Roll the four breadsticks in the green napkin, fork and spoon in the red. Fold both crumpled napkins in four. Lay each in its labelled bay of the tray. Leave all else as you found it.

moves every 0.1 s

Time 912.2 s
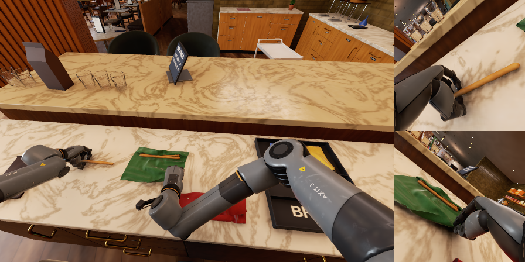C545 R476651331502592538507462592000t516539624i524551625m506551625r487548621e554577302 L366661352500600500509500400005t518470607i525441609m506456575r487459567e375567251 E506546

Lt500498500i500505500
Lt500499500i500500499
Lt500499499i500501499m500500499r500500499
Lt500497498i500503497m500500497r500500497
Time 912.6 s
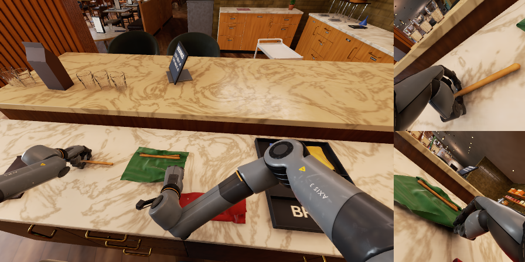C545 R476651331502592538507462592000t516539624i524551625m506551625r487548621e554577302 L366661352500600500509500400003t518469607i525442609m506456575r487459567e375567251 E506546

Lt500496498i499505497
Lt501495499i500506498m500500497r500500497
Li500505499m500500497r500500497
Lt501495499m500500497r500500497
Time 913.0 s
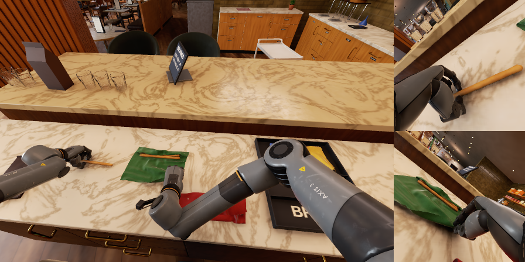C545 R476651331502592538507462592000t516539624i524551625m506551625r487548621e554577302 L366661352500600500509500400002t517469607i525444608m506456571r487459563e375567251 E506546

Lm500500497r500500497
Lm500500497r500500497
hold
Lm500500497r500499497
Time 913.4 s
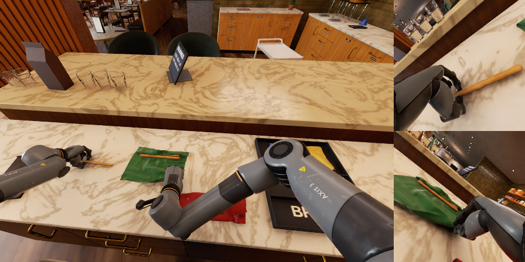C545 R476651331502592538507462592000t516539624i524551625m506551625r487548621e554577302 L366661352500600500509500400002t517468607i525444609m506456567r487459559e375567251 E506546

L500499500
L500496500
L500493500t501494498i500505498m500499498r500499499
L500491500
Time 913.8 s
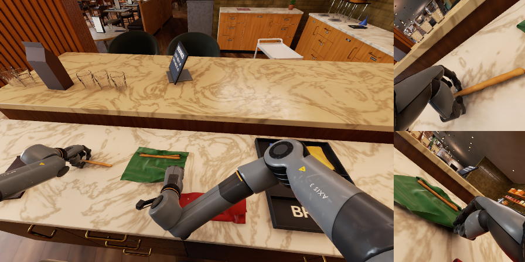C545 R476651331502592538507462592000t516539624i524551625m506551625r487548621e554577301 L366659352500600500509500400002t517468607i525444609m506456565r487458557e375565251 E506546

L501491500
L501491500
L500491500
L501490500
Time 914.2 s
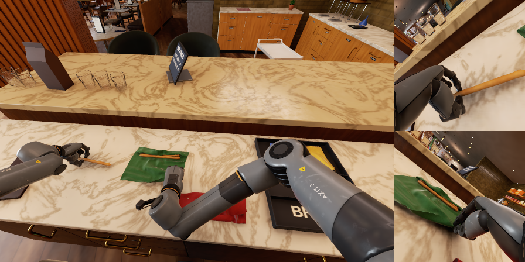C545 R476651331502592538507462592000t516539624i524551625m506551625r487548621e554577302 L366656352500600500509500400002t517468607i525444609m506455564r486458557e374562251 E506546

L503490500
L507489501
L513488502
L518488502
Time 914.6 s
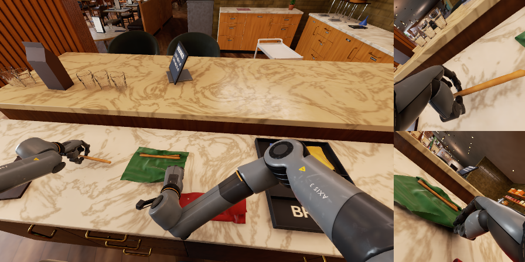C545 R476651331502592538507462592000t516539624i524551625m506551625r487548621e554577302 L369651353500600500509500400002t517468607i525444609m506455564r486458557e374559250 E506546

L522488503
L525490503
L526493503
L527497503
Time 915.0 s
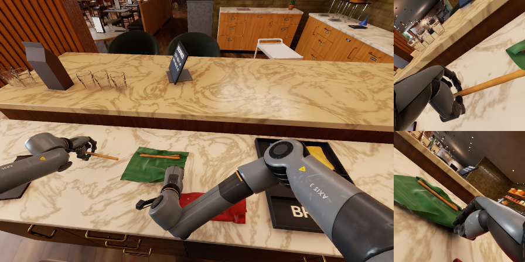C545 R476651331502592538507462592000t516539624i524551625m506551625r487548621e554577302 L379647354500600500509500400002t517468607i525444609m506455564r486458557e374559249 E506546

L528499503
L531500502
L534500502501500500500
L537499502502500500500
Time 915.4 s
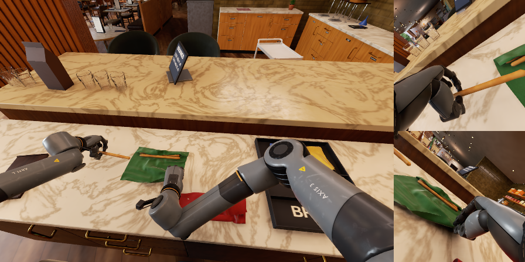C545 R476651331502592538507462592000t516539624i524551625m506551625r487548621e554577301 L393646356500600501509501400002t517468607i525444609m506455564r486458557e375565249 E506546

L539499502503500500500e504518502
L540500501503500500500
L541501501502500500500
L540500501502500500500
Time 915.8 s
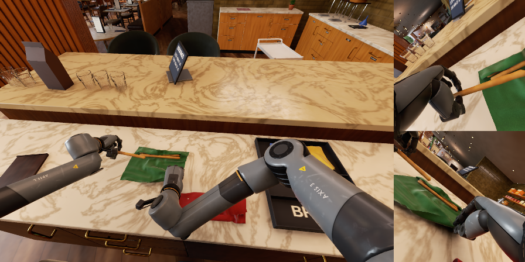C545 R476650331502592538507462592000t516539624i524551625m506551625r487548621e554577302 L410646357499600504509504401002t517468607i525444609m506455564r486458557e377574250 E506546

L539500501503500500500
L537500501
L534500500502501500500
L531500500502501500500
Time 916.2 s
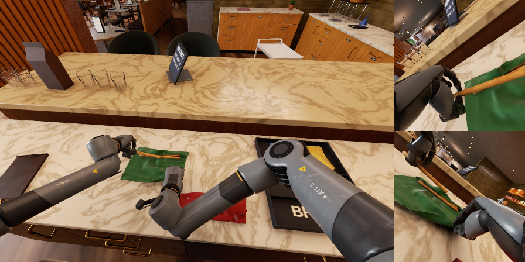C545 R476650331502592538507462592000t516539624i524551625m506551625r487548621e554577302 L426646357499600508509508401002t517468607i525444609m506455564r486458557e381583253 E506546

L526500500502500500500
L522501500
L518501499501500500500e506508505
L515502499501500500500e505506504
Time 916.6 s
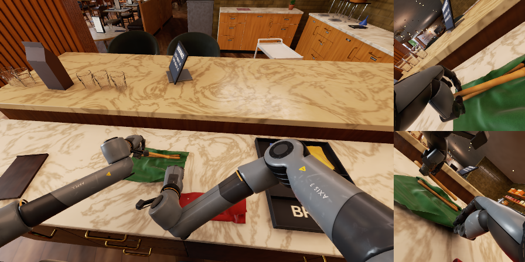C545 R476650331502592538507462592000t516539624i524551625m506551625r487548621e554577302 L436646358499600510509510401002t517468607i525444609m506455564r486458557e385589256 E506546

L514503499501500500500
L513506499501500500500
L512506499
L510507499
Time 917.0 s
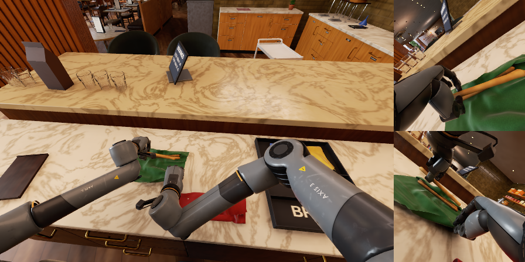C545 R476650331502592538507462592000t516539624i524551625m506551625r487548621e554577302 L442648357499599511509511401002t517468607i525444609m506455564r486458557e388593257 E506546

L507507500
L505506500501500500500
L503504500
hold
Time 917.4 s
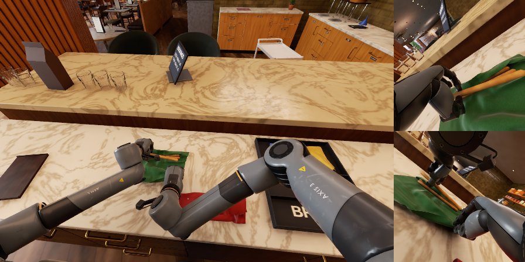C545 R476650331502592538507462592000t516539624i524551625m506551625r487548621e554577302 L444651357499599512509512401002t517468607i525444609m506455564r486458557e390595257 E506546

hold
Lt503494497i500506497
hold
hold
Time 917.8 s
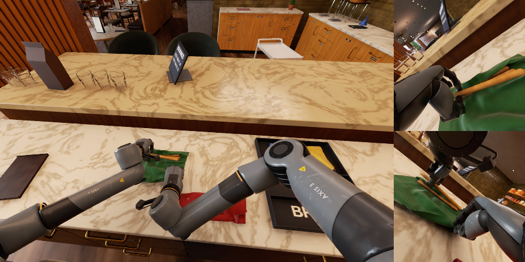C545 R476650331502592538507462592000t516539624i524551625m506551625r487548621e554577302 L444651357499599512509512401002t517468607i525444609m506455564r486458557e390595257 E506546

hold
hold
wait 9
L500501500
L500502500500499500500
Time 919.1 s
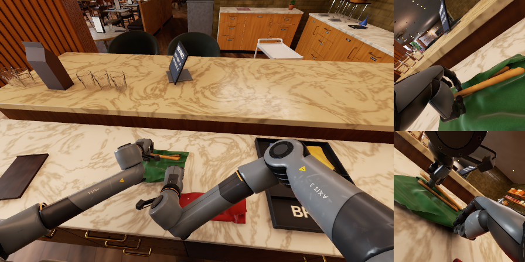C545 R476650331502592538507462592000t516539624i524551625m506551625r487548621e554577302 L444651357499599512509512401002t518468607i525444609m506455564r486458557e390595257 E506546

L501503500500498500500
L501504500500498500500
L500504501500498500500
L500504501500498500500
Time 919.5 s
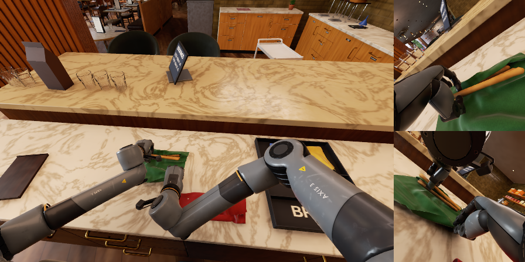C545 R476650331502592538507462592000t516539624i524551625m506551625r487548621e554577302 L444653358498599512512512401002t518468607i525444609m506455564r486458557e391597257 E506546

L500505501500498500500
L500505501500498500500
L500504501500498500500
L501503501500498500500
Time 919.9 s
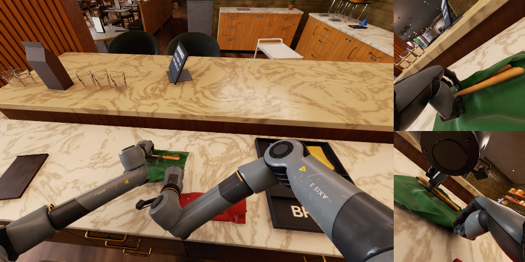C545 R476650331502592538507462592000t516539624i524551625m506551625r487548621e554577302 L444655358498599512515512402002t518468607i525444609m506455564r486458557e393598257 E506546

L501503500t500495498
L501502500500499500500t500496499i499505498m500500501r500500501
L500501500
Lm500501502r500501502
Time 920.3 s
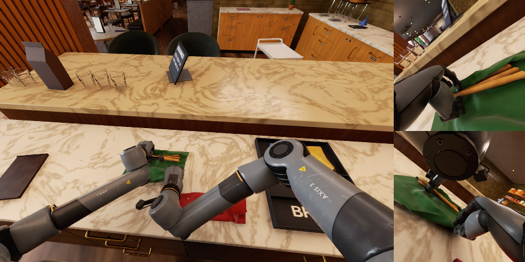C545 R476650331502592538507462592000t516539624i524551625m506551625r487548621e554577302 L444656358498599512516512402002t516468608i525445609m506455565r487458557e393599258 E506546

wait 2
Li500503498m500500502r500500502
Lt501500500i500497499m500500505r500501504
Lt501505501i501490500m500500506r500501506
Lt501507500i501488500m500500506r500501506
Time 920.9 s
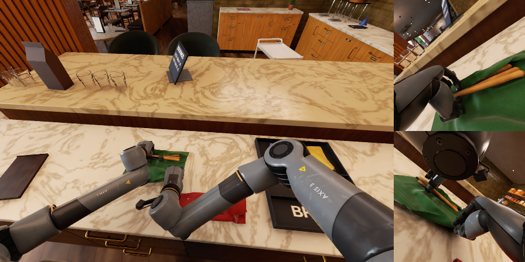C545 R476650331502592538507462592000t516539624i524551625m506551625r487548621e554577302 L444656358498599512516512402003t517469608i525443609m506456569r487459561e393599258 E506546

Lt500507500i501490500m500500505
Lt500504499i500495500
Lt500501500i500499500r500500501
hold
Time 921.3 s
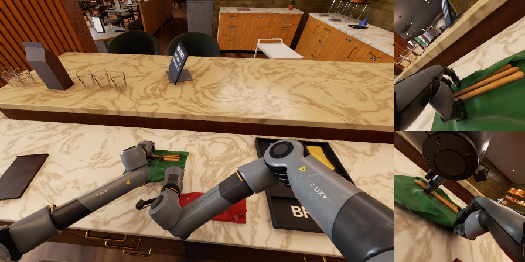C545 R476650331502592538507462592000t516539624i524551625m506551625r487548621e554577302 L444656358498599512516512402015t517475608i526432609m506456575r487460567e393599258 E506546

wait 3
L500498500
L500496500
L500493500
L500490499
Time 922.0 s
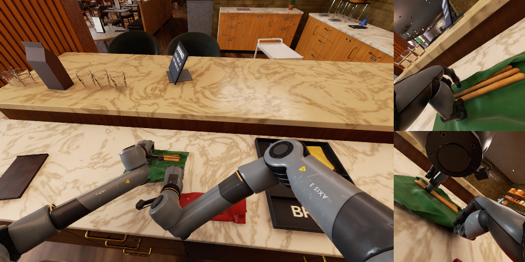C545 R476650331502592538507462592000t516539624i524551625m506551625r487548621e554577302 L444655358498599512516512402015t517475608i526432609m506456575r487460567e393599258 E506546

L500489499
L500490499
L500490499e496494502
L499491499
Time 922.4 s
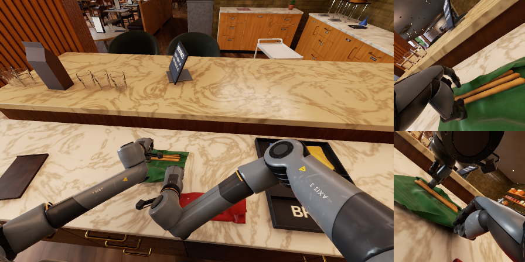C545 R476650331502592538507462592000t516539624i524551625m506551625r487548621e554577302 L444650358498599512516512402015t517475608i526432609m506456575r487460567e392597258 E506546

L498492498
L496493496500501500500
L492493494499503500500
L489493492498504500500
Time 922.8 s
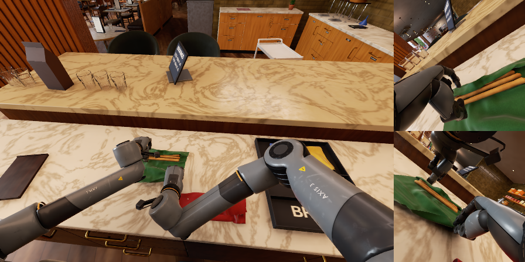C545 R476651331502592538507462592000t516539624i524551625m506551625r487548621e554577301 L442646356498599511514512402015t517475608i526432609m506456575r487460567e389594256 E506546

L486494490498504500500
L484494488499505500500
L482495486498505500500
L481495485497506500500
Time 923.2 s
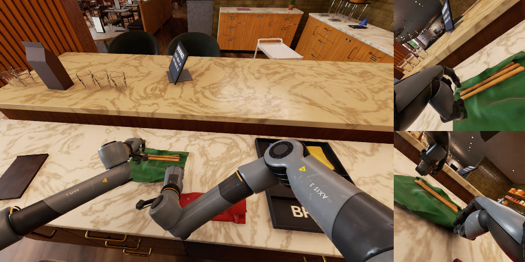C545 R476651331502592538507462592000t516539624i524551625m506551625r487548621e554577302 L435644351499600509508509401015t517475608i526432609m506456575r487460567e383586251 E506546

L480496485497506500500
L480497485498506500500
L484498488498505500500e488473489
L489498492499504500500e492478495
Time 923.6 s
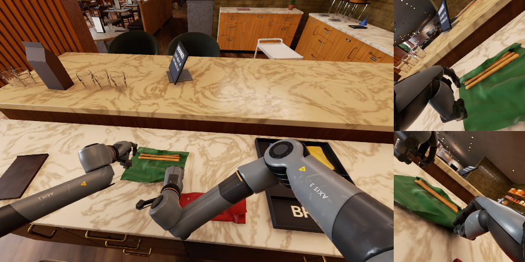C545 R476650331502592538507462592000t516539624i524551625m506551625r487548621e554577302 L427643345500600506499506400015t517475608i526432609m506456575r487460567e377574245 E506546

L495499496499502500500e496489497
hold
hold
hold
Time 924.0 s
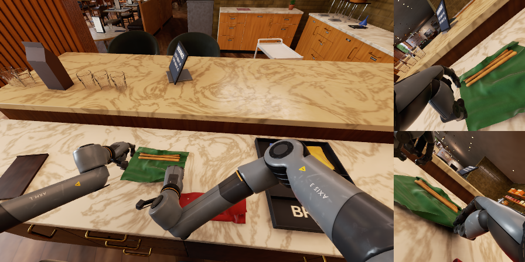C545 R476650331502592538507462592000t516539624i524551625m506551625r487548621e554577302 L426642344500600505497505400015t517475608i526432609m506456575r487460567e376572244 E506546

Lt500503504i500496506m500500504r500500501
Lt500512512i501484514m500497520r500501513
Lt500524515i502471515m500476541r500489539
Lt500531510i502471508m500445543r497453552
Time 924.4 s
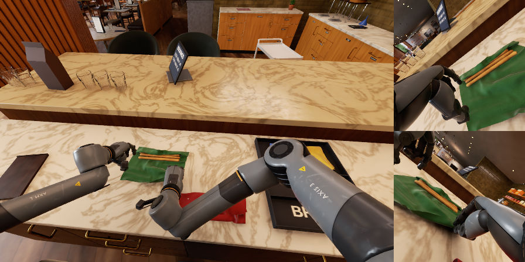C545 R476650331502592538507462592000t516539624i524551625m506551625r487548621e554577302 L426642344500600505497505400049t517493622i528408625m506445608r487458595e376572244 E506546

Lt500526502i502479500m500447528r495436539
Lm500464508r496452516
Lm500482500r498478500
Lr499489498
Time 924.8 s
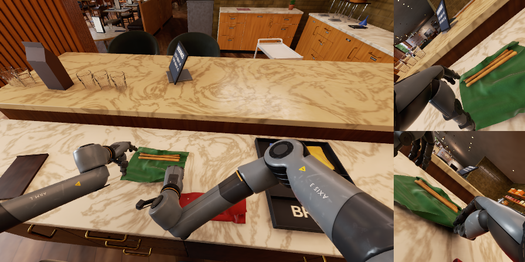C545 R476650331502592538507462592000t516539624i524551625m506551625r487548621e554577302 L426642344500600505497505400096t517512622i529394623m506398625r483401623e376572244 E506546

hold
hold
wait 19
L500499499t500491502i500502501m500503500r500503500
L499500498t500485502i499508501m500508500r501508500
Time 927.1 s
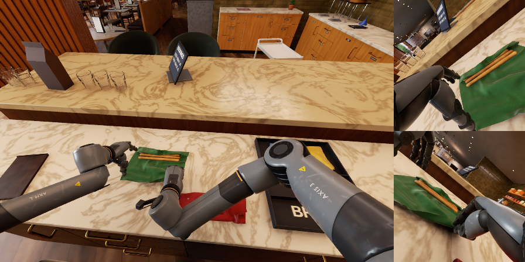C545 R476650331502592538507462592000t516539624i524551625m506551625r487548621e554577302 L426642344500600505497505400096t517512622i529394624m506394625r482394621e376571244 E506546

L498500496500501500500t500483501i499511501m500512500r501511500
L498500495t500487500i499511500m500512500r501511500
L499501495499501500500t500489500i499507499m500512500r501511500
L498501495t500487500i499508499m500512500r501511500
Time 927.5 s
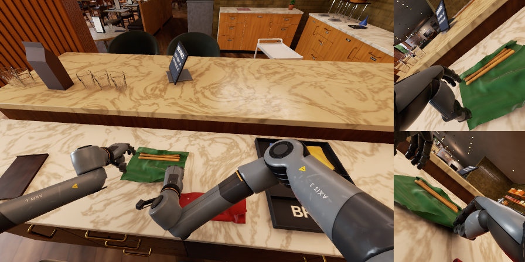C545 R476650331502592538507462592000t516539624i524551625m506551625r487548621e554577302 L425642342500600504496504400068t517493623i528408625m506408625r483408621e375570243 E506546

L498501495499501500500t500484500i499511500m500512500r501511500
L498502495t500487500i499511500m500512500r501512500
L498502495499501500500t500491500i499512500m500512500r501512500
L498502495t500499500i499512500m500512500r501512500
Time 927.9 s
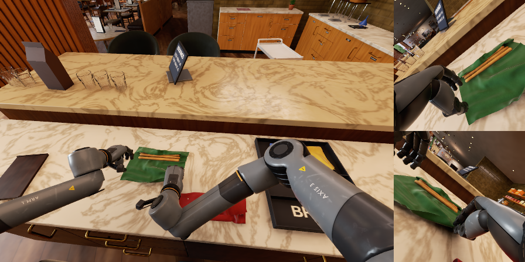C545 R476650331502592538507462592000t516539624i524551625m506551625r487548621e554577302 L424643340500600503495503400038t517477624i526421625m506423625r485422621e375568242 E506546

L499502495t500499500i499511500m500505500r500505500
L499502496t500498500i499506500m500505500r501506500
L498503496499501500500i500504500
L498503496i500502499
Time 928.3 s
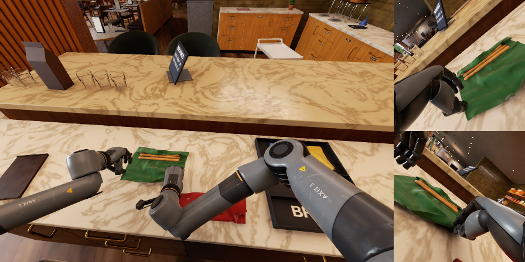C545 R476650331502592538507462592000t516539624i524551625m506551625r487548621e554577302 L423644338500600502494502400027t517475624i525431625m506431625r485431621e374567241 E506546

L498503496t500494499i500505499m500503499
L499503497t500499500i500501500m500501500
L499503497500501500500i500499500
L499503497m500499500
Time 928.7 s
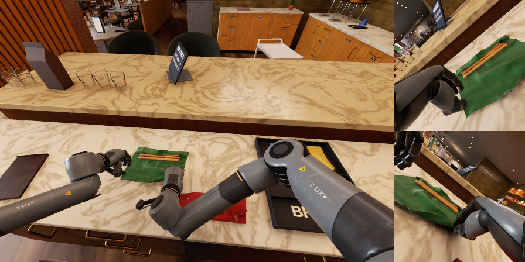C545 R476650331502592538507462592000t516539624i524551625m506551625r487548621e554577302 L423646336500600502493502400023t517473623i525434624m506433625r486432621e374567240 E506546

L499503497i500499500
L499504497
L499504498
L499504498
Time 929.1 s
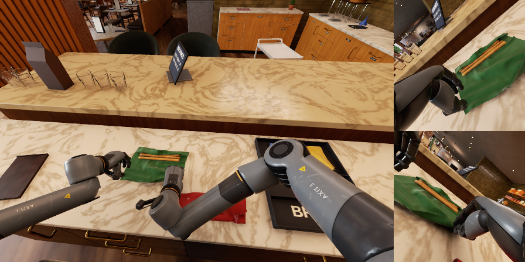C545 R476650331502592538507462592000t516539624i524551625m506551625r487548621e554577302 L422647335500600502493502400024t517474624i525433624m506432624r486432621e375567239 E506546

L500503498
L500504498
L499505499
L499505499499500500500
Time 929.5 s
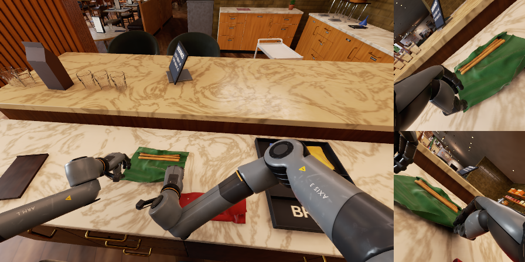C545 R476650331502592538507462592000t516539624i524551625m506551625r487548621e554577302 L422649334500600502493502400024t517474624i525433624m506432624r486432621e375569238 E506546

L500505499
L500506498
L500506499
L500506499
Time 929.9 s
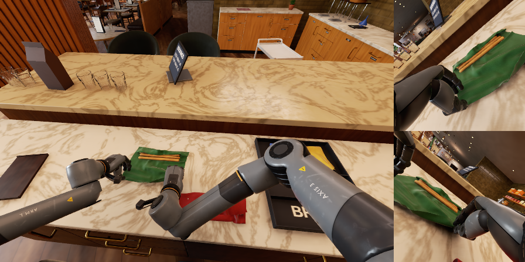C545 R476650331502592538507462592000t516539624i524551625m506551625r487548621e554577302 L422651334500600501493501400024t517474624i525433624m506432624r486432621e375570238 E506546

L500506500
L499506500
L500505500
L500504500
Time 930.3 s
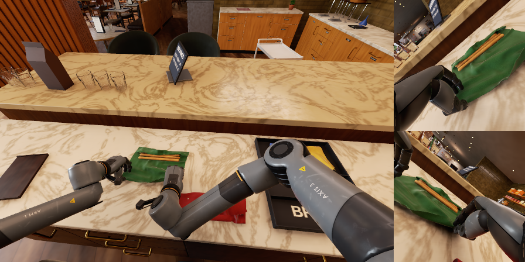C545 R476650331502592538507462592000t516539624i524551625m506551625r487548621e554577302 L422654334500600501493501400024t517474624i525433624m506432624r486432621e376572238 E506546

L500504500
L500504499
L500503500
L500502500
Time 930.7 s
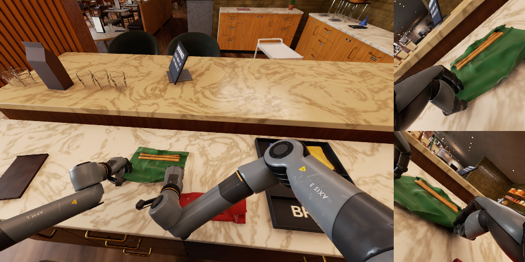C545 R476650331502592538507462592000t516539624i524551625m506551625r487548621e554577302 L422656334500600501493501400024t517474624i525433624m506432624r486432621e376574237 E506546

hold
hold
Lt500495500i500504500m500505500r501506500
hold
Lt500494500i500504500m500505500r501506500
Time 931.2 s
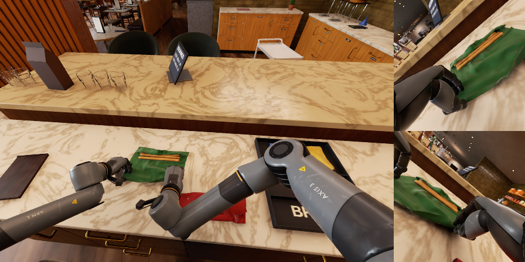C545 R476650331502592538507462592000t516539624i524551625m506551625r487548621e554577302 L422656334500600501493501400018t517471624i525436624m506437624r486437621e376574238 E506546

Lt500494500i500504500m500505500r501506500
Lt500494500i500504500m500505500r501506500
Lt500494499i500504500m500505500r501506499
Lt500493499i500505500m500505500r501506499
